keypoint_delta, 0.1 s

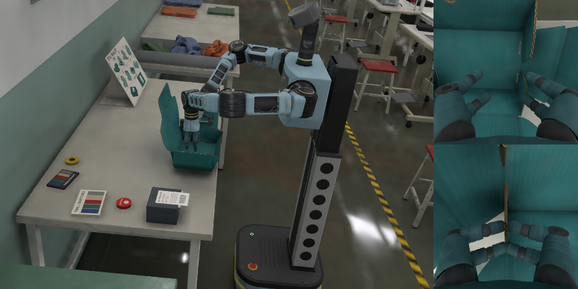R -67 967 1872, -43 90 2, -5 0 -100, 0, tips 19 -7 108, 19 7 108, -19 5 106, -19 -5 107. L -27 932 1662, 7 100 0, -5 0 -100, 66, tips 18 37 123, 19 -45 130, -19 -33 119, -19 32 118. Base. Camera 1807, 4 48 87, 100 -8 0

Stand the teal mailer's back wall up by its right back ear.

R500507500502501500502501500t500504497i500493496m500495497r500505497 L498501466534494520531495474t500489488i500516482m500508490r500493491 B500500500
